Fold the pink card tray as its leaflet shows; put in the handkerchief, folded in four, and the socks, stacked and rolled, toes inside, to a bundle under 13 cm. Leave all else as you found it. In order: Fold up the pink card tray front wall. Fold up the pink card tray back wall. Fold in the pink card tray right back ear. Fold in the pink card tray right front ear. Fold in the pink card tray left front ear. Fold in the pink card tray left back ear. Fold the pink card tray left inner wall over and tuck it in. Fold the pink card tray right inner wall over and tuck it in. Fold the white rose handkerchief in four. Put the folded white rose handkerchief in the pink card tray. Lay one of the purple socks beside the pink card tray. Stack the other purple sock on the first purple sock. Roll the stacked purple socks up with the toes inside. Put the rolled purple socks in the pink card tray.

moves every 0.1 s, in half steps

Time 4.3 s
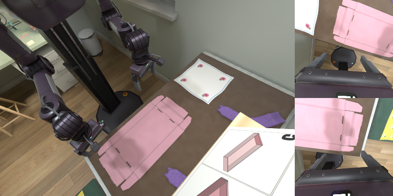C557 R425646289500600500444500417110e367593358 L480628356500600500443500418110e438591434

R500498502 L500498502
B504498494
B512491480
B523483462
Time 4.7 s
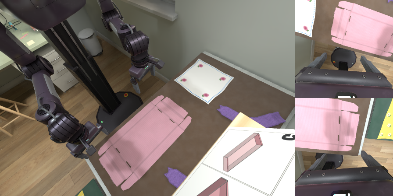C557 R422645285500600500440500420110e366593355 L479628349500600500440500420110e440591430

L498502492 B530478449
B533476445
B530478451
B522484464
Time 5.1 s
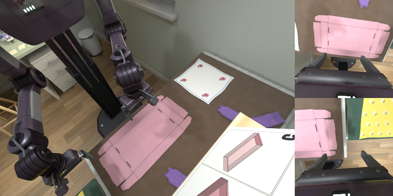C557 R407647261500600501429501430110e363593342 L473629316500600501428501431110e447591405

B510492481
hold
hold
hold
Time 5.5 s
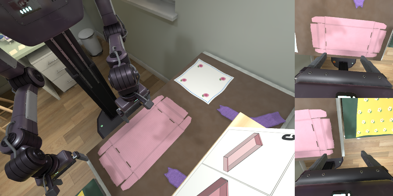C557 R404645262500600500427500431110e361593341 L471628315500600500427500432110e447591401

hold
hold
hold
hold
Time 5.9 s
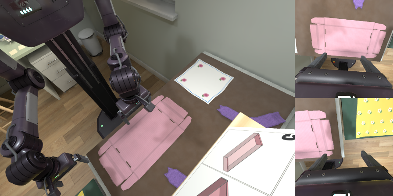C557 R404646260500600500427500431110e362593340 L472628314500600500427501432110e448591400

hold
hold
hold
R500506500 L500506500
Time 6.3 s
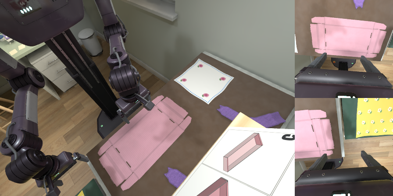C557 R404646261500600500427500431110e362593341 L471628314500600500427500432110e448591400

R500518500e502518496 L500518500e500518496
R500532500e502536496 L500532502e500536496
R500542502e500544496 L500544504e500542498
R500546502e498540496 L500548502e500540498
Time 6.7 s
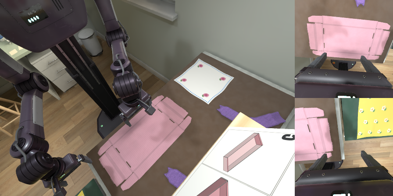C557 R404655261500600500427500432110e362599340 L471637314500600500427500432110e448597400

R500542504e500540496 L500542502e500538498
R500538504e500540498 L500536502e502538498
R500538502e500540496 L500538502e502540498
R498540502e502540496 L500540504e500540498
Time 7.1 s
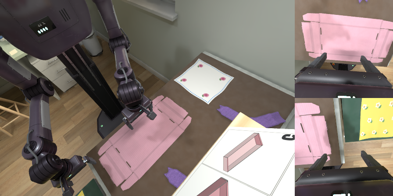C557 R404664261500600500427500431110e361608340 L471646314500600500427500432110e448606400

R500534502e502540496 L500536504e500540498
R500522502e504540498 L498524502e500538494
R500508502
L500498502
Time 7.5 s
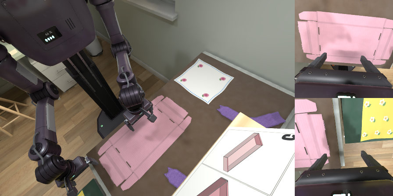C557 R404668261500600500427500431110e362615340 L471650314500600500427500432110e448614400

hold
hold
hold
R508498510498486500500 L510506506
R517498521498470500500 L518512511
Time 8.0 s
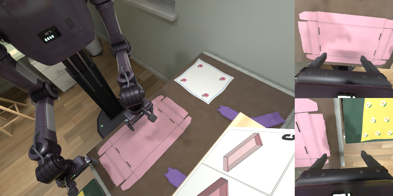C557 R404668261500600500428500430110e361615341 L472651314500600500427500432110e448613400

R523498527498466500500 L522516513
R525496529498466500500 L526520515
R527496531498466500500 L528526515
R529496535498466500500 L526530513
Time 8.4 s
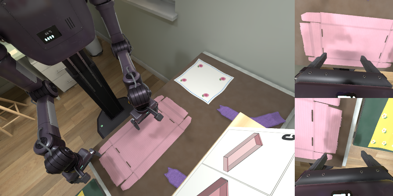C557 R411668268500600498452499412110e360615342 L478656317500600500427500432110e448614402

R531498537498466500500 L524534513
R535498539498466500500 L522538513
R537496541500466500500 L518542511
R537498543500466500500 L514542508
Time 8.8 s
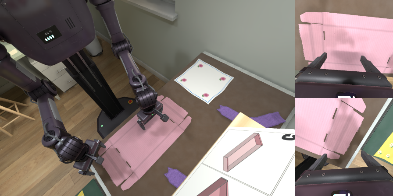C557 R418667276500600497477497403110e358615344 L483665319500600500427500432110e448614403

R537500543498466500500 L512540508
R537500543498466500500 L508540506
R537500545498466500500 L504538504
R537500545500466498500 L504534502
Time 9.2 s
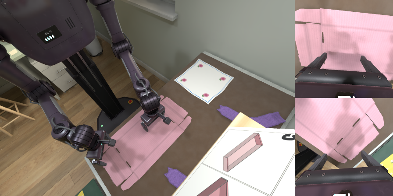C557 R427668285501600496504496400110e357615342 L485674320500600500427500432110e448614403

R537502545500466498500 L502530502
R536504547498466500500 L500524502
R535504545498466500500 L500516502
R533506543498466500500 L498508502
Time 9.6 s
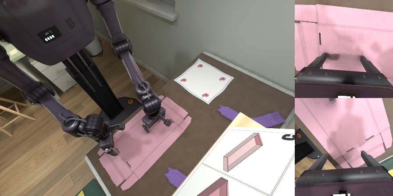C557 R435669295502600495530495405110e357615340 L485680320500600500427500432110e448614403

R533510541498466500500 L498506500
R531512541500466500500 L500506500
R527516537500466500500 L500508502
R525520533498466498500 L500512502
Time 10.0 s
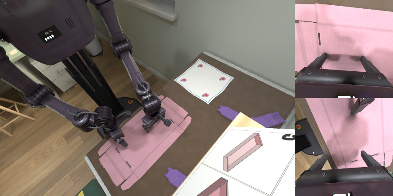C557 R441671303503600495551494414110e358615336 L485680320500600500427500432110e448614402

R521524525498470498500
R515526521500476500500
R510526514500488500500
R504526506500496500500
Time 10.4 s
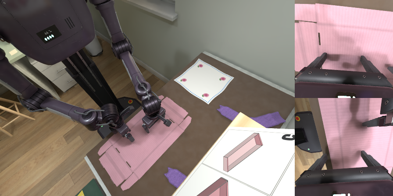C557 R445677309505600495568493427110e358615330 L485680320500600500427500432110e449614402

R502514502
hold
hold
R500502500
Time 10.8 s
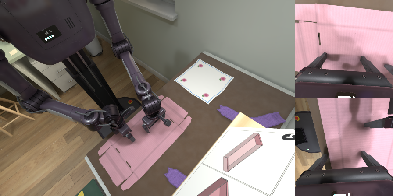C557 R446679309505600495568493427110e358615329 L485680320500600500427500432110e449614402

R502504498
R504502494
R506500492
R508500492
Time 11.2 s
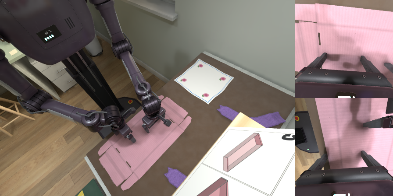C557 R447680308504600495568493427110e360615329 L485680320500600500427500432110e449614402

R506500492
R506500494
hold
R504496496
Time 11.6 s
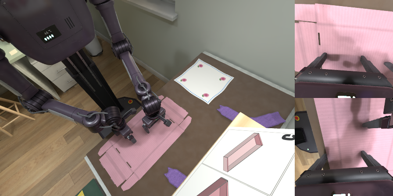C557 R447680308504600495569494427110e361615329 L485680320500600500427500432110e449614402

R504494496
R504490498 L498512504500500500500
R504488498 L498512504
R502488498
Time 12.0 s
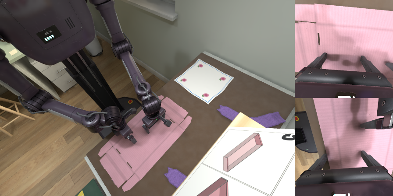C557 R448678307505600495568493427110e361615329 L485680320501600500427500432110e449614402

R500490500
R502488500
R502488498
R502490498
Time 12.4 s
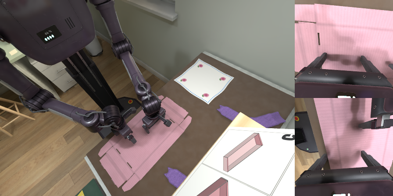C557 R448676306505600495568493427110e361615330 L485680320501600500427500432110e449614402

R504490498
R504488498
R502490496
R502494498
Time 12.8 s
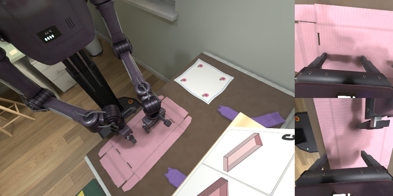C557 R449674306505600495568493427110e363615331 L485680320501600500427500432110e449614402

hold
hold
hold
R496502508 L498514506
R494504514
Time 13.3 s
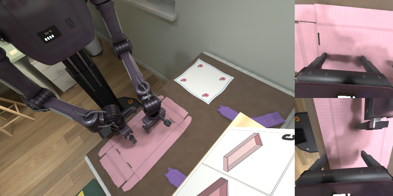C557 R449674306505600495568493427110e362615331 L485680320501600500427500432110e449614402

R493510516502500502500 L498516506
R496516514 L498518506
R498520512
R498520506502498502500
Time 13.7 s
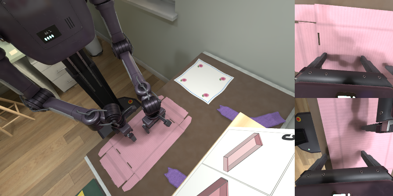C557 R448676309504600496568494427110e361615331 L485680320501600500427500432110e449614402

R502518504
R504514502
R504508498
R508502496
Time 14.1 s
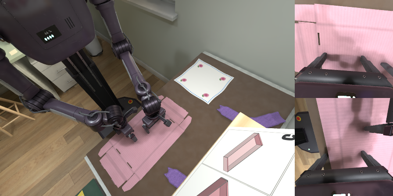C557 R448680310503600496569495428110e362615329 L485680320501600500427500432110e449614402

R508502494
R508502492
R508500492
R506500492
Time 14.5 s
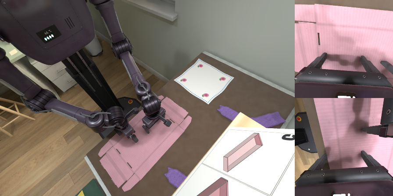C557 R449680309502600497569497428110e364615329 L485680320501600499427500432110e449614402

R506498494
R506494492
R506492492
R506492494 L498518506
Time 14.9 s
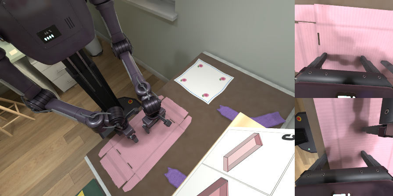C557 R450680308502600497569496428110e365615329 L485680320501600500427500431110e449614402

R504490496
R504488496
R506488496
R506488496
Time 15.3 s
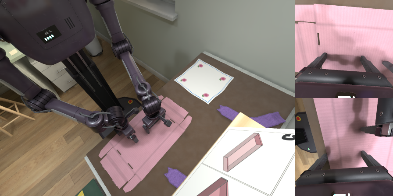C557 R450678308503600497569496428110e365615329 L485680320501600499427500431110e449614402

hold
hold
hold
hold
R494494502494500494500
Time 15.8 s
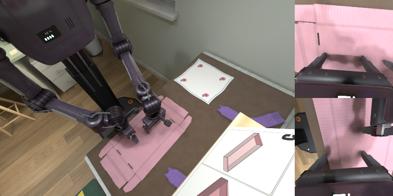C557 R450678307503600497569495428110e365615330 L485680320501600500427500431110e449614402

R488488504488500490500
R484488507486500488500
R482488513486500488500 L498516508
R479488517486500488500 L498506508
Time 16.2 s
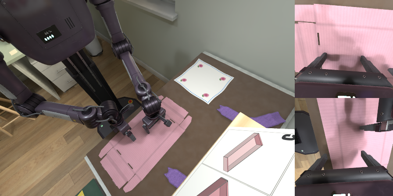C557 R448675309511599488568484429110e354613322 L485680320501600499427500431110e449614402

R477488519486500486500 L496494506
R475488521486500486500 L492484500500500502500
R473488525486500488500 L486476488
R473490525488500488500 L479480477500498500500
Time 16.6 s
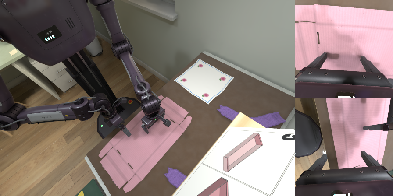C557 R442673314522595476565467432110e344606306 L484678319500600500427500431110e448614402

R473494525488500488500 L475486469
R473496527486500488500 L471492465
R473498527486500488500 L469496463
R473502527488500488500e556458440 L471502465500498500500
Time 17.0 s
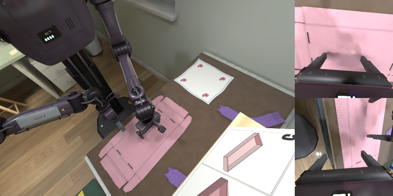C557 R437671318530590468561456435110e349594287 L478676312500600500428500431110e449613396

R473508525488500490500e569468458 L471508469
R477514519486500490500e585476475 L477514477498498500500
R486520512486500490500e592482489 L486520486
R496520504486500488500e588486501 L492518492
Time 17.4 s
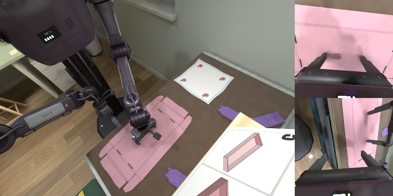C557 R432674322539582458556443440110e368588281 L473679305500600500429500429110e448611391

R504518496486500488500e578490509 L496514498
R504510496490500494500 L500508502
hold
R498500502500500500500
